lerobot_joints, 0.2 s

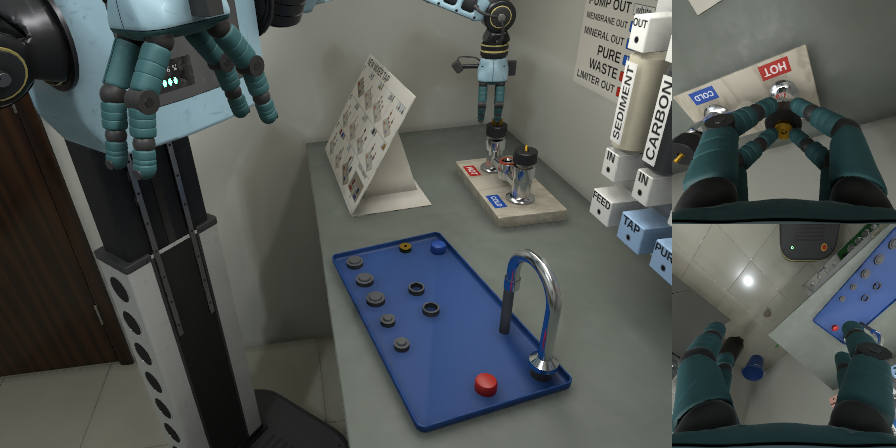R joints -22 134 47 119 -47 84 143, 365 -188 445, 0 0 -100, 0 100 0, 112, tips 19 -66 131, 19 66 131, -19 66 131, -19 -66 131. L joints 63 100 -91 69 -75 66 79, 269 691 170, 0 0 -100, -40 92 0, 11, tips 19 14 131, 19 -14 131, -19 -14 131, -19 13 131. Torso joints 827. Base. Camera 717 -435 586, -55 66 -51, 79 61 -7
{"right_j1.pos": -21.7, "right_j2.pos": 134.2, "right_j3.pos": 46.8, "right_j4.pos": 119.0, "right_j5.pos": -46.8, "right_j6.pos": 83.6, "right_j7.pos": 142.8, "right_grip.pos": 100, "right_thumb_x.pos": 18.6, "right_thumb_y.pos": -65.9, "right_thumb_z.pos": 131.2, "right_index_x.pos": 18.6, "right_index_y.pos": 65.7, "right_index_z.pos": 131.2, "right_middle_x.pos": -18.6, "right_middle_y.pos": 65.7, "right_middle_z.pos": 131.2, "right_ring_x.pos": -18.6, "right_ring_y.pos": -65.7, "right_ring_z.pos": 131.2, "left_j1.pos": 62.8, "left_j2.pos": 100.4, "left_j3.pos": -90.7, "left_j4.pos": 69.3, "left_j5.pos": -74.7, "left_j6.pos": 66.3, "left_j7.pos": 78.9, "left_grip.pos": 10, "left_thumb_x.pos": 18.6, "left_thumb_y.pos": 13.6, "left_thumb_z.pos": 130.8, "left_index_x.pos": 18.6, "left_index_y.pos": -13.8, "left_index_z.pos": 130.9, "left_middle_x.pos": -18.6, "left_middle_y.pos": -13.9, "left_middle_z.pos": 130.9, "left_ring_x.pos": -18.6, "left_ring_y.pos": 13.3, "left_ring_z.pos": 130.6, "t1.pos": 827.3, "forward.pos": 0.0, "left.pos": 0.0, "turn_left.pos": 0.0}

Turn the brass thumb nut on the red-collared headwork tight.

{"right_j1.pos": -21.9, "right_j2.pos": 134.5, "right_j3.pos": 46.9, "right_j4.pos": 118.7, "right_j5.pos": -46.7, "right_j6.pos": 83.6, "right_j7.pos": 142.8, "right_grip.pos": 100, "right_thumb_x.pos": 18.6, "right_thumb_y.pos": -65.8, "right_thumb_z.pos": 131.2, "right_index_x.pos": 18.6, "right_index_y.pos": 65.7, "right_index_z.pos": 131.2, "right_middle_x.pos": -18.6, "right_middle_y.pos": 65.7, "right_middle_z.pos": 131.2, "right_ring_x.pos": -18.6, "right_ring_y.pos": -65.7, "right_ring_z.pos": 131.2, "left_j1.pos": 62.7, "left_j2.pos": 98.3, "left_j3.pos": -91.1, "left_j4.pos": 64.7, "left_j5.pos": -73.2, "left_j6.pos": 66.6, "left_j7.pos": 40.1, "left_grip.pos": 10, "left_thumb_x.pos": 18.6, "left_thumb_y.pos": 14.1, "left_thumb_z.pos": 130.9, "left_index_x.pos": 18.6, "left_index_y.pos": -14.2, "left_index_z.pos": 131.0, "left_middle_x.pos": -18.6, "left_middle_y.pos": -14.0, "left_middle_z.pos": 131.2, "left_ring_x.pos": -18.6, "left_ring_y.pos": 14.7, "left_ring_z.pos": 132.3, "t1.pos": 826.9, "forward.pos": 0.0, "left.pos": 0.0, "turn_left.pos": 0.0}
